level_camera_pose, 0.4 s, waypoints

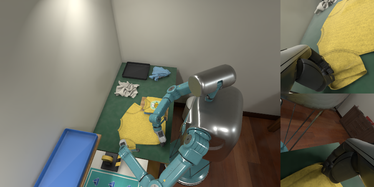R 106 1181 448, 1 100 -1, 33 -1 -94, 0, tips 15 47 120, 18 59 124, 4 56 123. L -175 1181 406, 0 100 0, 43 0 -90, 0, tips 16 -42 121, 21 -55 124, 4 -52 122. Base. Camera 1195, -4 78 62, 100 5 0
R527795362501600499533499406000t500500500i500500500m500500500 L456795352500600500543500410000t500500500i500500500m500500500 B500500500

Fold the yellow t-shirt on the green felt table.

R526796363500600500533499406000t504522488i502478491m501493497 L456796352t503473487i499520490m501506497
